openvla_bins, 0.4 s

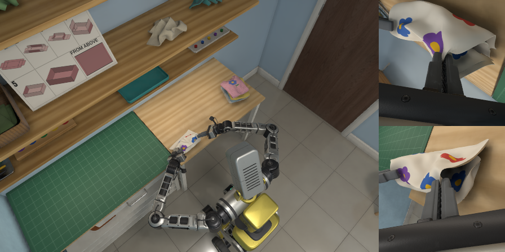R 68 66 1645, -86 31 41, 23 -48 84, 2. L -58 160 1596, 23 -48 85, -85 32 41, 3. Base. Camera 2303, -3 -50 -86

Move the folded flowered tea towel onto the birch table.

134 135 130 139 122 131 9 133 136 130 139 120 132 0 128 128 128
